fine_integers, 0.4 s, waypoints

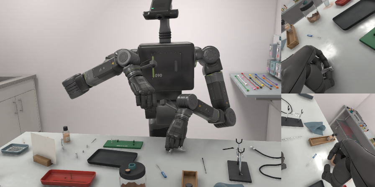R 468 -92 203, 5 3 -100, 86 50 6, 4, tips 17 33 107, 18 61 108, 6 44 74, -10 40 66, -21 39 59. L 366 -9 -1, -7 -19 -98, -94 34 0, 4, tips 17 -32 106, 19 -57 108, 7 -45 63, -10 -44 56, -22 -42 51. Base. Camera 1378 -68 502, -97 -5 -24, -4 100 -4
46835,-9172,20267,15476,27009,820,449,1739,3280,10674,1834,6101,10775,625,4357,7380,-979,3985,6585,-2114,3866,5921,36588,-945,-73,17101,-24355,1716,394,1705,-3226,10625,1882,-5704,10818,658,-4537,6255,-980,-4361,5615,-2170,-4238,5074,0,0,0

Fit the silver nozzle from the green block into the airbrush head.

46854,-9158,20263,15469,26998,801,405,1742,3287,10673,1834,6090,10766,623,4366,7367,-984,3993,6588,-2177,3930,5927,36559,-977,238,17097,-24351,1721,1352,1702,-2731,10571,1782,-6704,10718,658,-4337,6955,-974,-4106,6279,-2170,-4138,5374,1,0,0
